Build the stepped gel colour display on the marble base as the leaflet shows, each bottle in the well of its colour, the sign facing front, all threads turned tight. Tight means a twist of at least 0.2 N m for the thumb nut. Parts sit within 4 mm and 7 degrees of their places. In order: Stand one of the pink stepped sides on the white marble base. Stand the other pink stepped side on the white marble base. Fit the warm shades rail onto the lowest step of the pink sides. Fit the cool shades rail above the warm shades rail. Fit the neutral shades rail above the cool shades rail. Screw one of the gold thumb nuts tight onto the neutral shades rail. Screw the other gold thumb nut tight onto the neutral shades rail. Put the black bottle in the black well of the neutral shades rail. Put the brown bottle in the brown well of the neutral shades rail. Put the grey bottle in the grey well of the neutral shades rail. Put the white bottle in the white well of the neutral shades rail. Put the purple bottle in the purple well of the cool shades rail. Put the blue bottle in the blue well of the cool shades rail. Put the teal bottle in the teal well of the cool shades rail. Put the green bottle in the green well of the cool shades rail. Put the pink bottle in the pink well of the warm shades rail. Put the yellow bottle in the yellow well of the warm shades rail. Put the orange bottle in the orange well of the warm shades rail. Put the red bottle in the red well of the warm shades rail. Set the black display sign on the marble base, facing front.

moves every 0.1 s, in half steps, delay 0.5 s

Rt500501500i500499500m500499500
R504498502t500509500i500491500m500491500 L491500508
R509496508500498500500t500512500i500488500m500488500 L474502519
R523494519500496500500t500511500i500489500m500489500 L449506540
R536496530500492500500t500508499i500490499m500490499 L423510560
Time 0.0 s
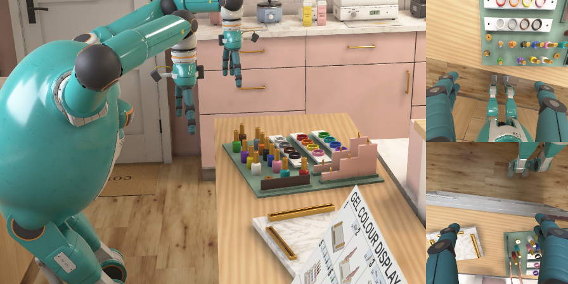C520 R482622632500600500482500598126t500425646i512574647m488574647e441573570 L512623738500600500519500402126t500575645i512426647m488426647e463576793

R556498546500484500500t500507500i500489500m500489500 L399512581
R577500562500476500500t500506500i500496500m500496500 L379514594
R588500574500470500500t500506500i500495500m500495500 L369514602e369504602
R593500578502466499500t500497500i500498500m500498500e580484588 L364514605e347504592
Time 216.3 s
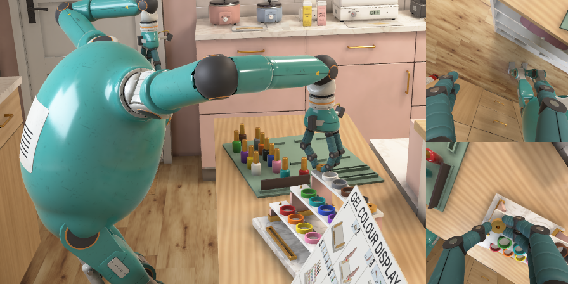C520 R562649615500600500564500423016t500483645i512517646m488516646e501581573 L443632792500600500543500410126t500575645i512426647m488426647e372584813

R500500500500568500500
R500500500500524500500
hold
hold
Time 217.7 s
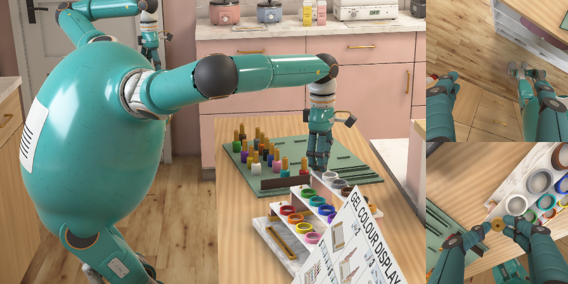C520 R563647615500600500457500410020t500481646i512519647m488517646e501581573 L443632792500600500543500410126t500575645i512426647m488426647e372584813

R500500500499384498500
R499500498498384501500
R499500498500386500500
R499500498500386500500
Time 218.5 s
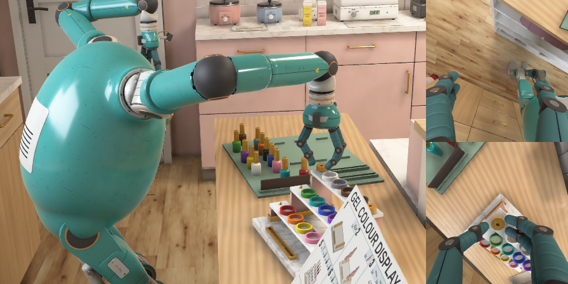C520 R562646615500600500593500464027t500477645i512521647m488521646e501581573 L443632792500600500543500410126t500575645i512426647m488426647e372584813

R502500499499384498500
R502500499497386499500
R502500499498386501500
R502500499500384500500
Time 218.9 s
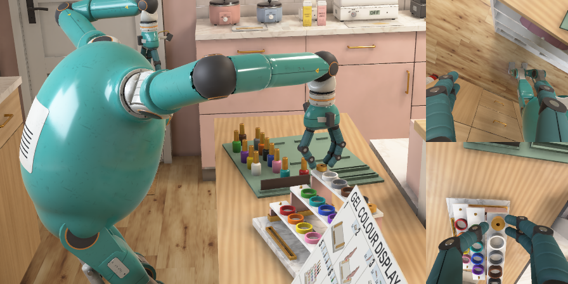C520 R562646614500600500588500547027t500477645i512521647m488521646e500581573 L443632792500600500543500410126t500575645i512426647m488426647e372584813

R503500501500384500500
R501500502500384500500
R501500502500384500500
R501500502499384498500
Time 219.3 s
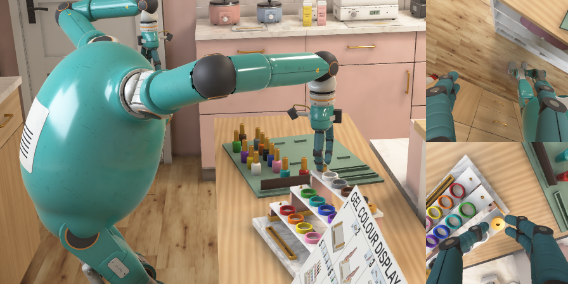C520 R562646614500600500523500597027t500477645i512521647m488521646e500581573 L443632792500600500543500410126t500575645i512426647m488426647e372584813

R501500502499386498500
R501500502499386498500
R501500502500384500500
R499500503498392501500
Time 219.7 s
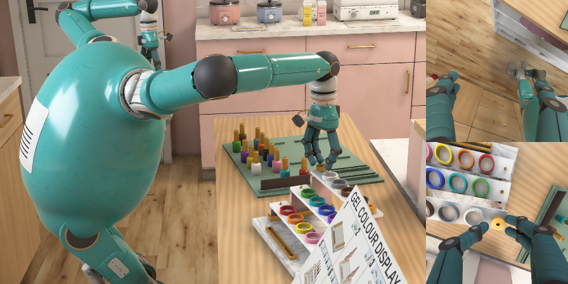C520 R563646614500600500441500581027t500477645i512521647m488521646e501581573 L443632792500600500543500410126t500575645i512426647m488426647e372584813

R498500501498432501500
hold
R500500500502496499500
hold
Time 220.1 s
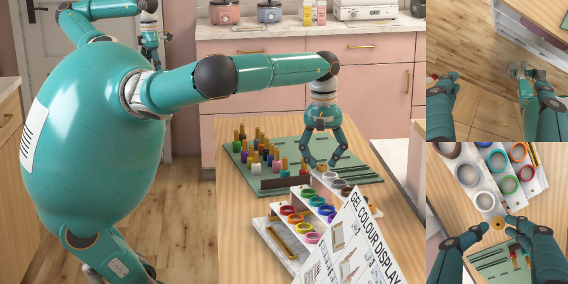C520 R563646614500600500400500509027t500477645i512521647m488521646e501581573 L443632792500600500543500410126t500575645i512426647m488426647e373584813

hold
R500508500t500504500i500496500m500497500
R499514498500504500500t500505500i500495500m500496500
R499512498498512501500t500505500i500495500
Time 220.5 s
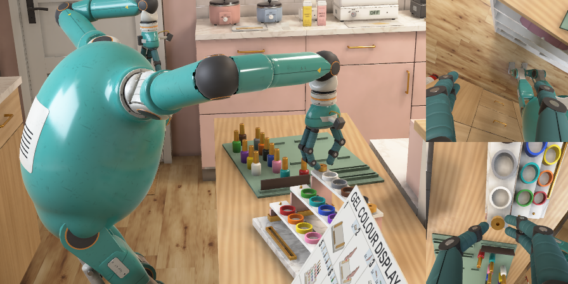C520 R563646615499600500409499458027t500477645i512521647m488521646e501582573 L443632792500600500543500410126t500575645i512426647m488426647e373584813

R502504499500528500500t500505500i500495500m500496500
R502502499500562500500t500499500i500495500m500496501
R499500498500596500500t500499500i500499500
R499502498500614500500t500504499i500497499m500499500
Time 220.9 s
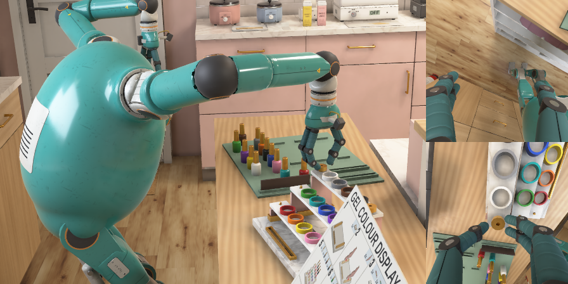C520 R563647615500600500409500458026t500478645i512521647m488521646e501581573 L443632792500600500543500410126t500575645i512426647m488426647e373584813

R500502500500618500500t500509497i500497498m500497498
R500500500500616500500t500513496i500494498m500494497
R500500500500616500500t500511496
R499500498502616499500i500492497m500493497
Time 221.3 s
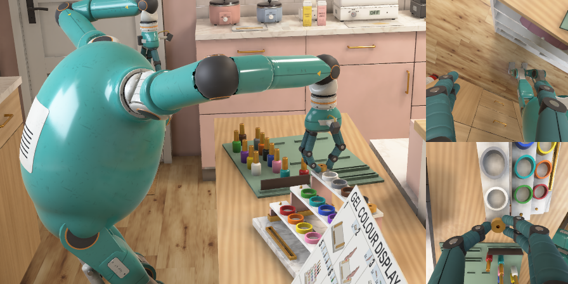C520 R563648614500600500402500482018t500482646i512516647m488517647e501582573 L443632792500600500543500410126t500575645i512426647m488426647e373584813

R499500498502618499500
R497500499500618500500m500492497
R498500501500616500500
R498500501500616500500
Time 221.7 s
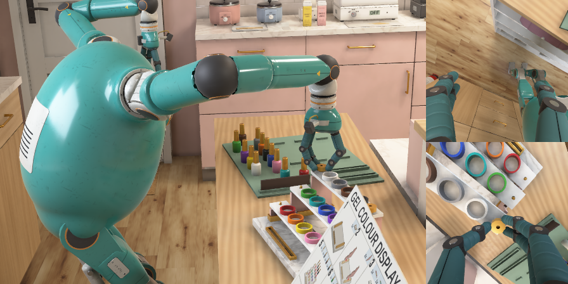C520 R563648614500600499421500562016t500483645i512516647m488517647e501581573 L443632792500600500543500410126t500575645i512426647m488426647e373584813

R498500501501618502500
R500500500503618501500
R500500500502616499500
R499500503500616500500
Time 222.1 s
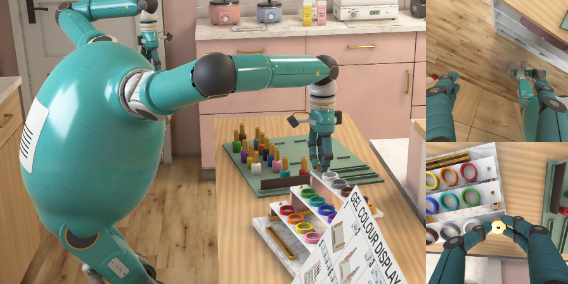C520 R562649614500600500496500600016t500483645i512516646m488517646e500580573 L443632792500600500543500410126t500575645i512426647m488426647e372584813

R499500503500618500500
R499500503500618500500
R501500502500616500500e501506497
R501500502500616500500
